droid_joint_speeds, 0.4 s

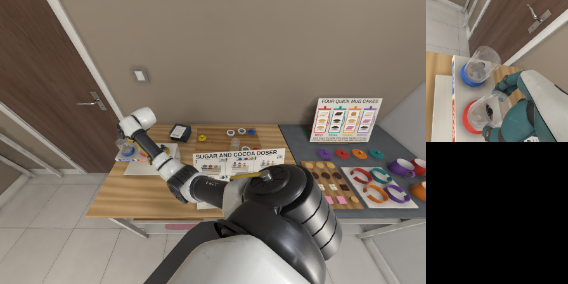R joints 42 -2 71 2 -77 -6, 651 -198 214, 0 1 -100, 99 12 0, 50, tips 14 15 124, 24 80 125, 6 80 125, -10 40 59, -21 40 54. Torso joints 455. Base. Head -49 47. Camera 45 -63 757, 45 -51 -73, -75 -66 0

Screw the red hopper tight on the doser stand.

[0.05, -0.22, -0.27, -0.91, 0.00, 1.21, 0.63, 0.003, 0.012, -0.003, -0.001, -0.006, -0.001, 0.000, -0.007, -0.002, 0.002, 0.002, -0.004, -0.002, 0.004, -0.005, 0.000, 0.000, 0.000, 0.000, 0.00, 0.00]
